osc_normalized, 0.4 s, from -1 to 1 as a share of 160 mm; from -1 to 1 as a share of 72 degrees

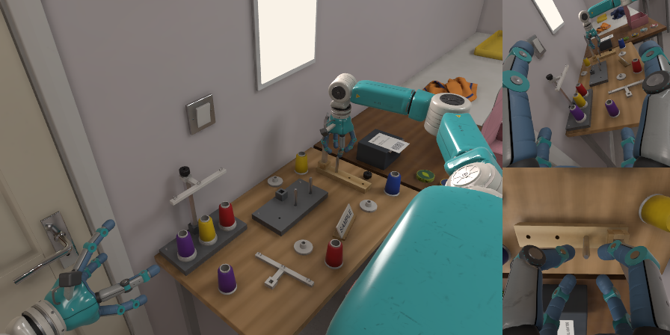R 479 -550 113, 0 -1 -100, 65 -76 1, 37, tips 0 -25 123, 25 0 123, 0 25 123, -26 0 123. L 462 245 325, 5 -99 -11, -94 -9 33, 126, tips 0 73 123, 73 0 123, 0 -73 123, -73 0 123. Base. Camera 5 450 821, 53 -62 -58, -79 -61 -5

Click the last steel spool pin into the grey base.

[-0.002, -0.002, -0.011, 0.000, 0.000, 0.000, 0.40, 0.000, 0.000, 0.000, 0.000, 0.000, 0.000, 0.000, 0.000, 0.000, 0.000, 0.000, 0.000, 0.000, 0.000, 0.000, 0.000, 0.000, 0.000, -1.00, 0.000, 0.000, 0.000, 0.000, 0.000, 0.000, 0.000, 0.000, 0.000, 0.000, 0.000, 0.000, 0.000, 0.000, 0.000]
